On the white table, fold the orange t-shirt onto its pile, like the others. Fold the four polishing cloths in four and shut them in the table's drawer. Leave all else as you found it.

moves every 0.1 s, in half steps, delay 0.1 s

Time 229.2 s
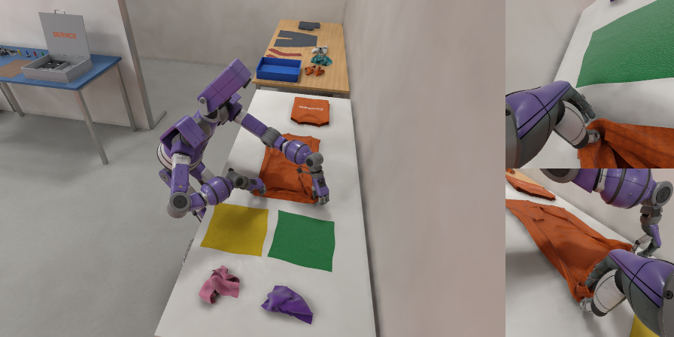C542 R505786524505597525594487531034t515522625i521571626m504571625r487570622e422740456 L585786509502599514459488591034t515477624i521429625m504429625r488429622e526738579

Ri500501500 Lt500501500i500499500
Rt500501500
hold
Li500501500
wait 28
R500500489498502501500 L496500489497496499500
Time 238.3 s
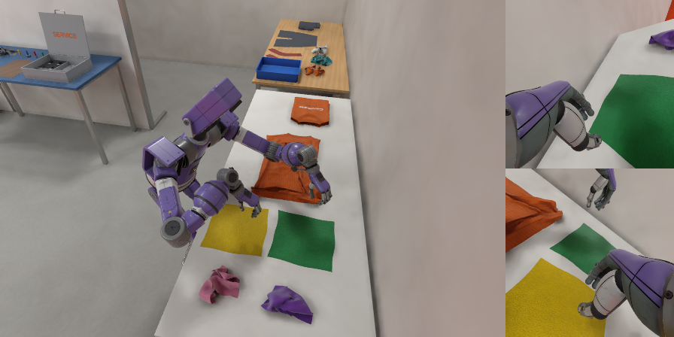C542 R496758471491600502599509487036t515522624i521572626m504572625r487572621e435729415 L576754483501600499433501575035t515478624i521428625m504428626r487427621e530745559

R507504578500484494500 L526510559
R506504579500482496500 L528512558
R505504577500482496500 L527512556
R504504575500482494500 L526514552501502502500
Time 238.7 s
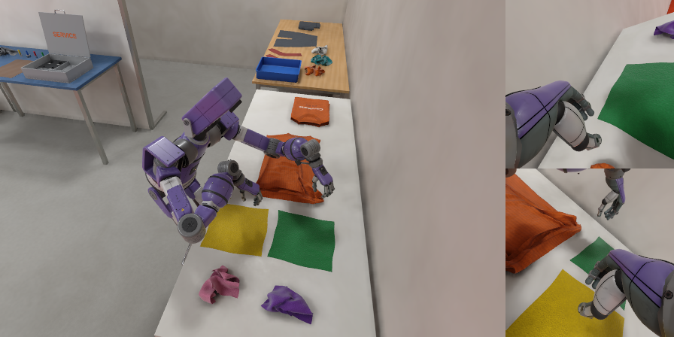C542 R498759488495600501600505499036t515522624i521572626m504572625r487572621e448732422 L582756496501600499433501575035t515478624i521428625m504428626r487427621e529746568

R504504575500482494500 L525514550
R506504574500482496500 L524516547
R506506574500482496500 L523516545
R505512573500482496500 L522520541
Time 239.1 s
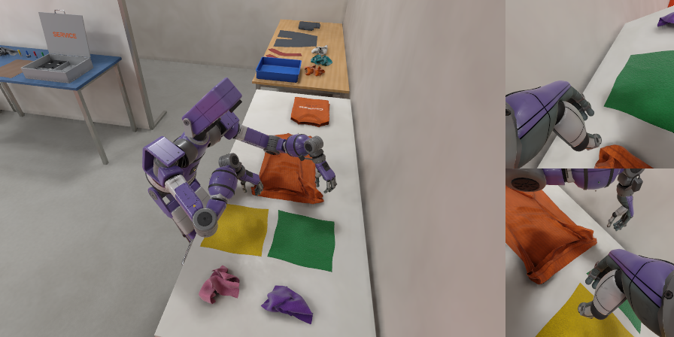C542 R499760504499600500599501512036t515522624i521572626m504572625r487572621e459733431 L587759506500600500434500575035t515478624i521428625m504428626r487427621e529746575

R503518571501482497500 L521524539500502500500
R502528570502482499500 L519530535500504500500
R503538567500482500500 L519538534
R502540559500482500500 L517538528500502500500
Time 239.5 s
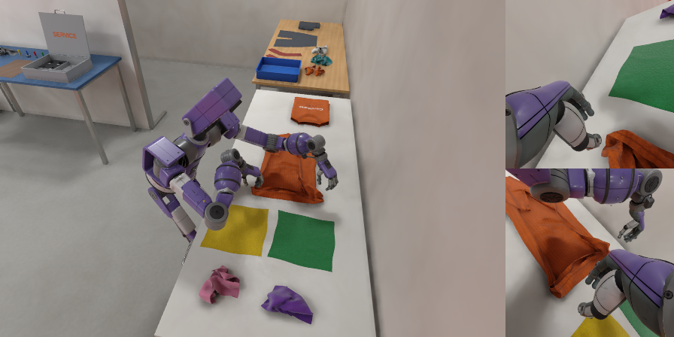C542 R500765519500600500597500525036t515522624i521572626m504572625r487572621e466736441 L592765514500600500436500577035t515478624i521428625m504428626r487427621e527747579

R500538551500484500500 L513536525502502499500
R499530539502490499500 L508528516
R500522528502492499500 L506520511500502500500
R500510513 L504510505
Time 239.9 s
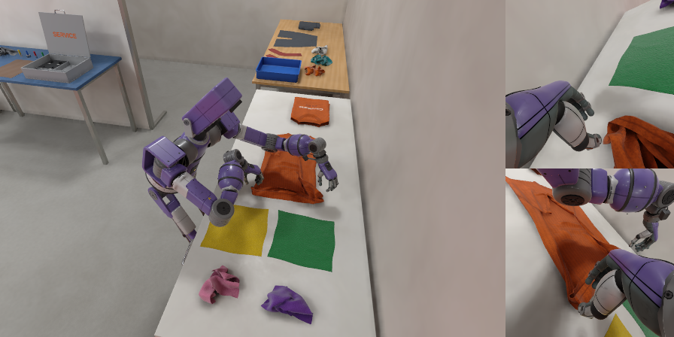C542 R500772529500600500594500535036t515522624i521572626m504572625r487572621e469740446 L594772519500600500437500577035t515478624i521428625m504428626r487427621e526749582

hold
hold
hold
R500502500500502500500t500503500i500498500m500499500r500499500 L500502500500502500500i500499500m500501499r500503500
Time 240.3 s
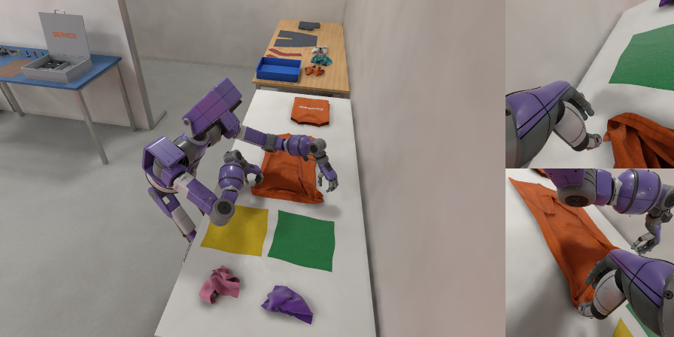C542 R500773530500600500593500536036t515522624i521572626m504572625r487572621e469740447 L595773519500600500437500578035t515478624i521428625m504428626r487427621e526749582

Rt501508499i500495499m500498499 L501504502500504500500t500492499i500503500m500503499
R501506502500504500500t500503500i500498500m500499500 L502506506500508500500t500498500i500501500m500503500r500502500
R501510502500506500500t500499500m500499500 L501510508500510500500t500494499i500503500m500501500
R501514502500508500500 L501516508499512498500t501485496i500509498m500505499
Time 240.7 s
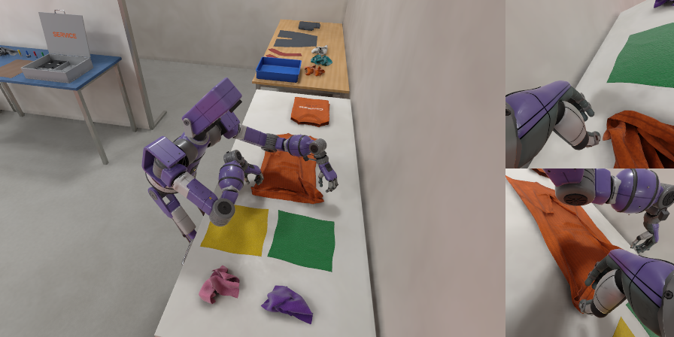C542 R500774530500600500594500533030t515526624i521569625m504571625r487571621e469741447 L595774520500600500441500581029t515474624i521430625m504431625r487430621e526749582

R501518502500510500500i500501500 L502520510499516498500t500499500i500501500m500501500
R500520500500510500500e495520510 L503524508500516500500t500505501m500500501
R500522500500508500500 L502528506500516500500
R499526503500506500500 L501532504500514500500
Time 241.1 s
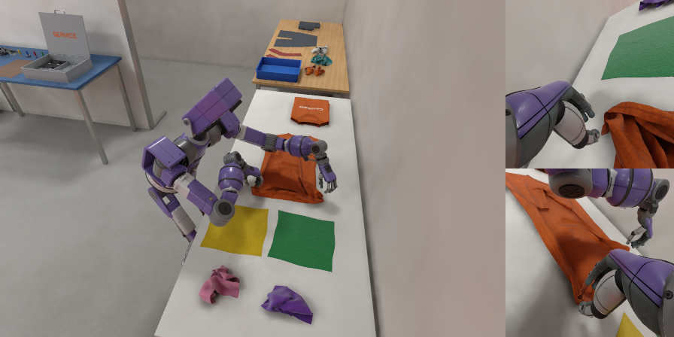C542 R501778530500600500596500527032t515523624i521570625m504570625r487571621e468744449 L595779522501600500451500587027t515474624i521431625m504431626r487430621e525750582

R501528502500506500500 L500534504500512500500m500499500
R500528500 L499534503500510500500
R499528498 L498534501500508500500
R500522500 L500528500
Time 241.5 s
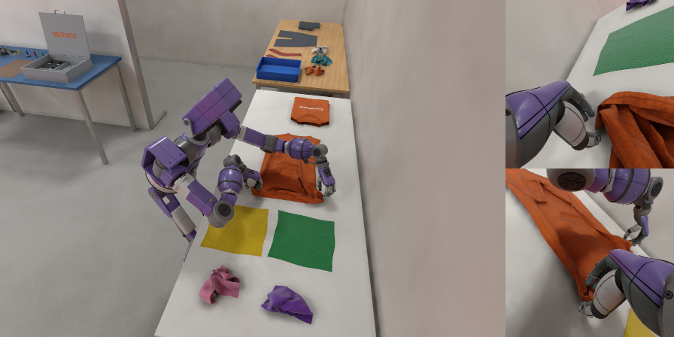C542 R500784531500600500597500524032t515523624i521570625m504570625r487571621e466747450 L595787523500600500458501591030t515476624i521431625m504431626r487430621e525751582

R500516500 L500520500500502500500
R500508500 L500510500500502500500
hold
hold
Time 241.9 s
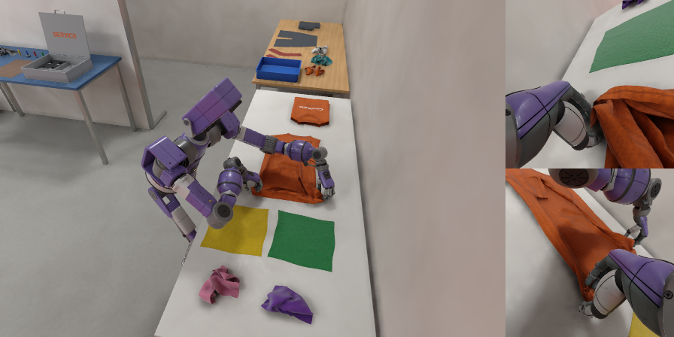C542 R500786530500600500597500524032t515523624i521570625m504570625r487571621e466748449 L595789522500600500459500591030t515476624i521431625m504431626r487430621e524752581

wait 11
Rt500501500i500499500m500499500r500499500 Lm500502499r500501500
Rt500505500i500495500m500495500r500495500 Lt500496500i500504500m500506499r500505500
Lm500505500
Rt500505500i500495500m500495500r500495500 Lm500504500r500505500
Rt500504500i500495500m500495500r500495500 Lt500497500i500504500m500504500r500505500
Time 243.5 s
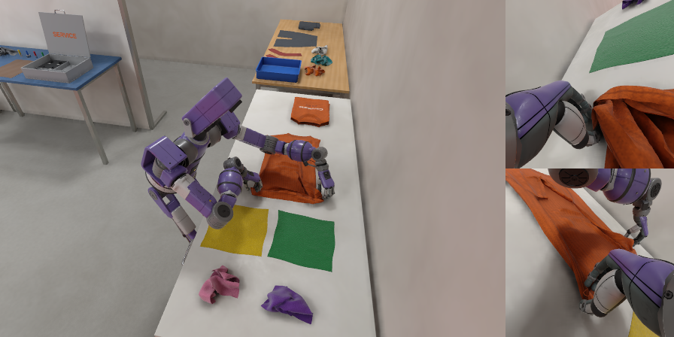C542 R501786530500600500597500524023t515528624i521566625m504566625r487566621e466748449 L595789523500600500459500591022t515472624i521435625m504436625r487435621e524752581

Rt500504500i500495500m500495500r500495500 Lt500497500m500505500r500505500
Rt500504500i500495500m500495500r500495500 Lt500497500i500504500r500505500
Rt500504500i500494500m500495500r500495500 Lt500497500i500504500m500505500r500505500
Rt500504500i500494500m500495500r500495500 Lt500497500i500504500m500505500r500505500
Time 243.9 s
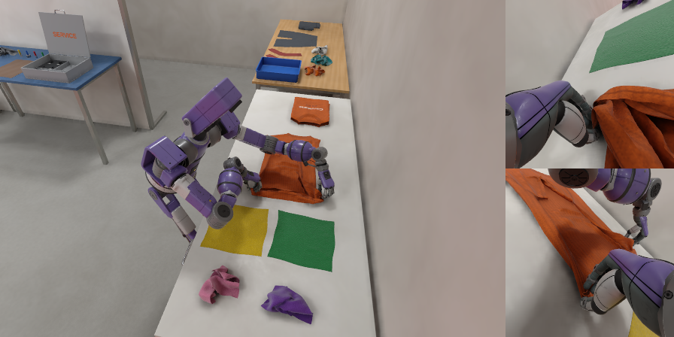C542 R501786530500600500597500524012t515533624i521560626m504560625r487560622e466748449 L595789522500600500459500591014t516469624i521439625m504441625r487441622e524752581

Rt500504500i500494500m500495500r500495500 Lt499496500i500504500m500505500r500505500
Rt500504500i500494500m500495500r500495500 Li500504500m500505500r500505500
Rt500505500i500494500m500495500r500495500 Lt500496500i500504500m500505500r500505500
Rt499505500i500493499m500494500r500495500 Lt500496500i500504500m500505500r500505500
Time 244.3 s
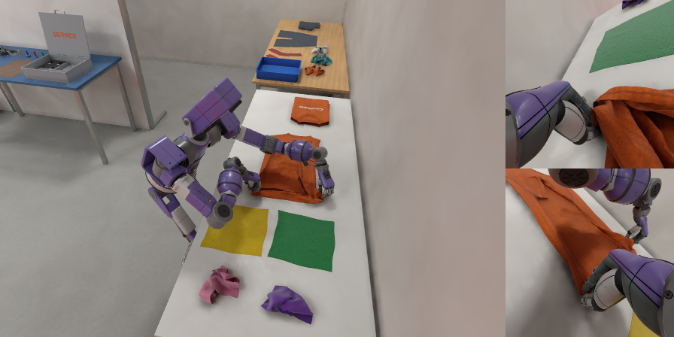C542 R501786530500600500597500524002t516537625i521553626m504554626r487554622e466748449 L595789522500600500459500591005t515465624i521443625m504447625r487447622e524752581

Rt499505500i500493498m500494500r500495500 Lt500496500i500505500m500505500r500506500
Rt500506499m500494499r500495500 Lt500496500i500505500m500505500
Rt500508499r500496500 Lt500495500i500505500
Rt501513496i499494498m500496498 Lt500495500i500506499
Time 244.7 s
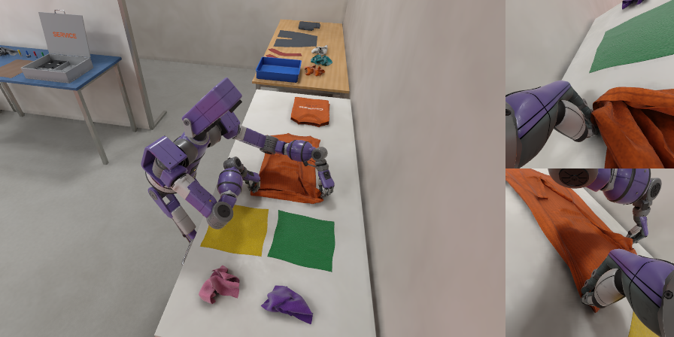C542 R501786530500600500597500524000t514538626i522550626m504549626r487548622e466748449 L595789522500600500459500591000t515462625i521447626m504453626r487453622e524752581

Rt503526489i498486494m501493496 Lt500494500
Rt505537480i497478489m501488493 Lt500492499i500506498
Rt506538480i496478489m502487493 Lt501493498i499505498m500501499
Lt502479492i498513495m501505497
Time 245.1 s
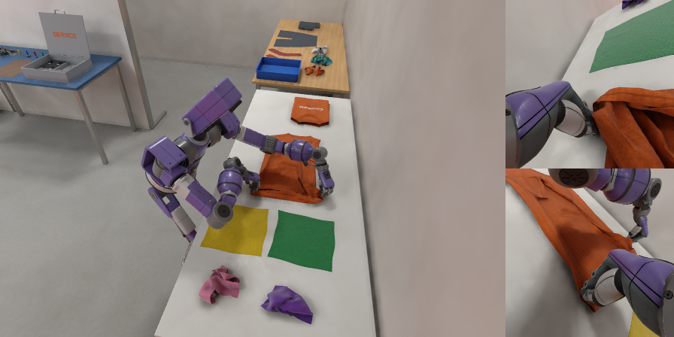C542 R500786531500600500597500524000t515544624i522547625m507551627r487547622e466748449 L595789522500600500459500591000t514461626i522448626m504453626r487453622e524752581

Lt504467484i497521491m501509495
Rt506532482 Lt506461479i497525488m501511494
hold
Li497525488
hold
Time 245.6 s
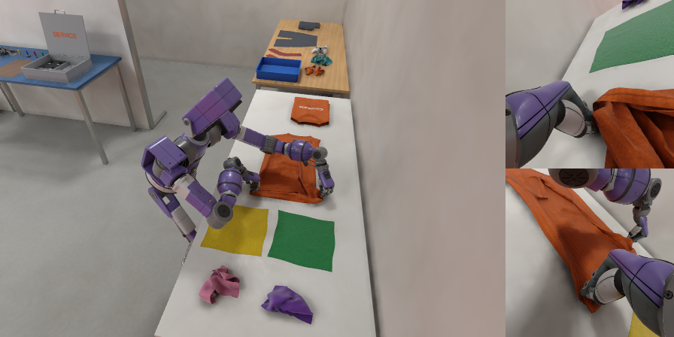C542 R501786530500600500597500524000t513549622i522546624m501550626r487547622e466748449 L595789522500600500459500591000t514459625i522448626m505455625r487453622e524752581

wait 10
R500496500 L500494500500498500500
R500488500 L500484500
R498478501500498500500 L503472497500494500500
R498472501500496500500 L504464494501492502500
R497468499498496501500 L505460492501492502500
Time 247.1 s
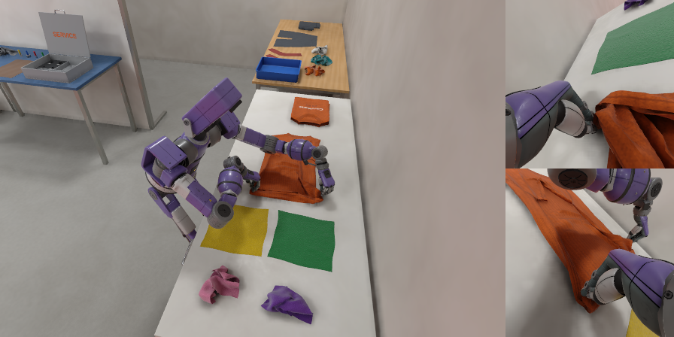C542 R500783531500600500597500525000t513549622i522546624m501550626r487547622e467746449 L595785522500600500456500590000t514459625i522448626m505455625r487453622e525750581

R499462498498496501500 L509454490500492500500
R499462498500494500500 L510456488500490500500
R497460499 L512454485500490500500
R497464497500496500500e506486498 L512458485500488500500
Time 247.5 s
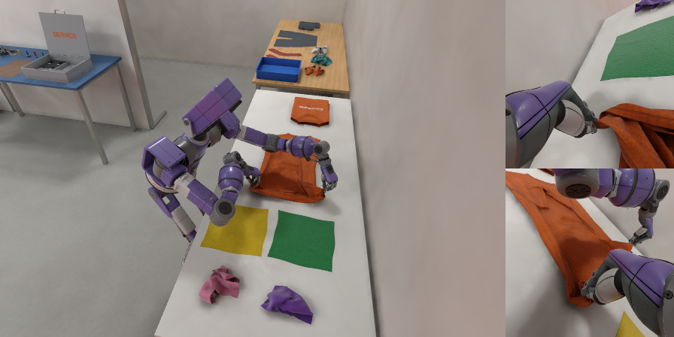C542 R500776530500600500596500529000t513549622i522546624m501550627r487547622e469741449 L597776520500600500450500587000t514459625i522448626m505455625r487453622e528747579

R497462497500496500500e506486500 L515458484497486497500
R497464497500494500500 L517462481494484496500
R497464497500494500500 L518462479494484496500
R496464495500496500500 L521464475497486497500
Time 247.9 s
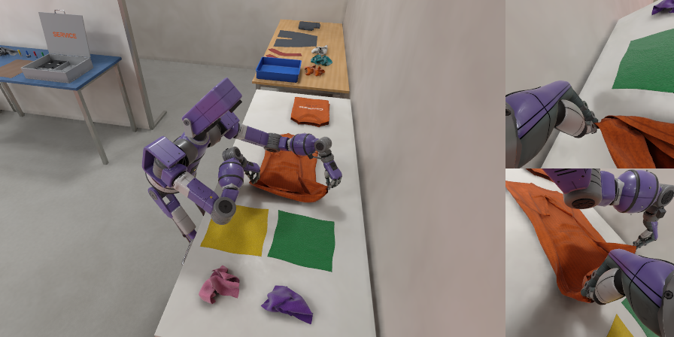C542 R499768530500600500595500532000t513549622i522546624m501550627r487547622e470738448 L601767516502600498441503581000t514458625i522448626m505455625r487453622e530744575

R495464493501496502500 L523464475497486497500
R496470495501496502500 L523470475496486495500
R496474495500496500500 L521474475496488495500
R497480497 L515482484497490497500
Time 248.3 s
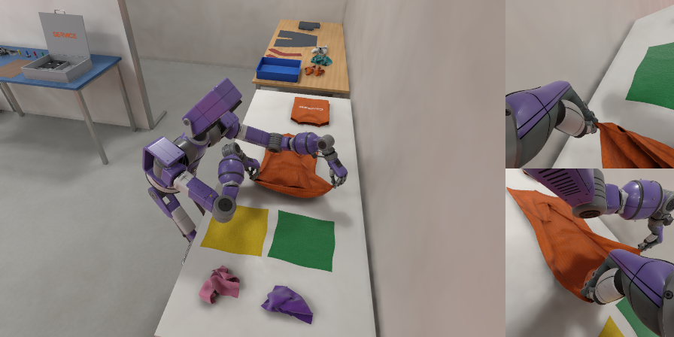C542 R498761528500600500594500535000t513549622i522546624m501550627r487547622e471734447 L605760510505600495434507574000t514458625i522448626m505455625r487453622e532740570

R499486496498498501500 L510488488497494499500
L506496493
hold
R500500500
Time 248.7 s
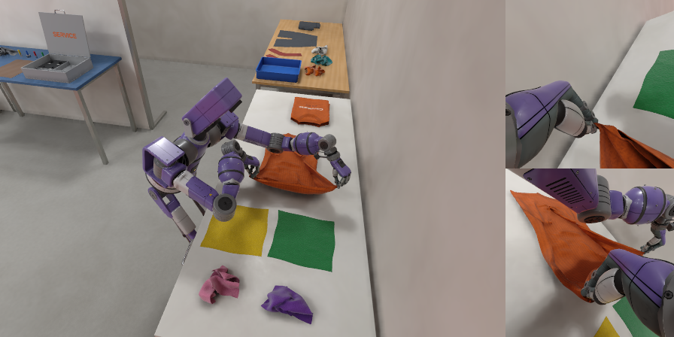C542 R498758528500600499593501536000t513549622i522546624m501550627r487547622e472732447 L608758508506600494431508572000t514458625i522448626m505455625r487453622e532739568

L500498500
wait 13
R496504495 L501504497500498500500
R494508489502500499500 L505510496
R489514483 L508516493500498500500
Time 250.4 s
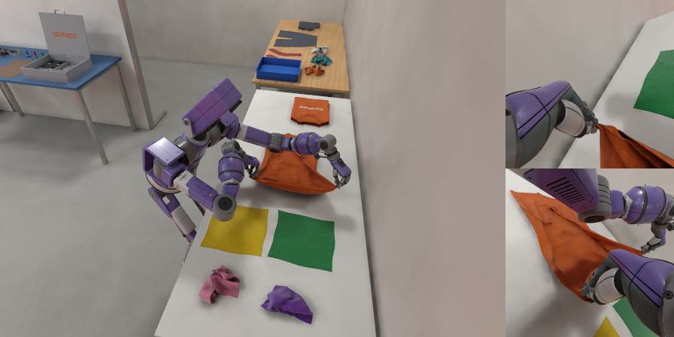C542 R498759527500600499593501536000t513549622i522546624m501550627r487547622e471733445 L608758508506600494430508571000t514458625i522448626m505455625r487453622e532739567

R487518477 L511518490500498500500
R484524474 L512524487500496500500
R484528474 L511528490499496498500
R487532475e467526474 L508532488499496498500
